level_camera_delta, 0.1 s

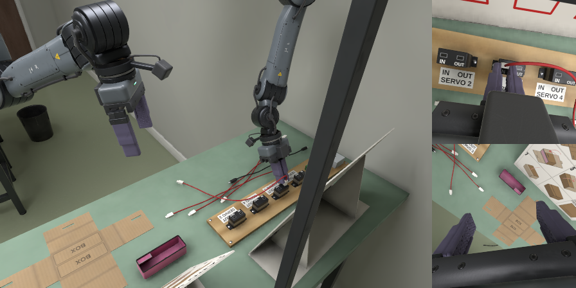R -149 337 480, 16 99 -5, -3 -5 -100, 94. L 225 641 684, 32 86 -40, -79 1 -62, 11. Base. Camera 708, 1 60 80, 100 -2 0

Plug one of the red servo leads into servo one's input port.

R499500500500500500500 L495509504502500501489 B500500500
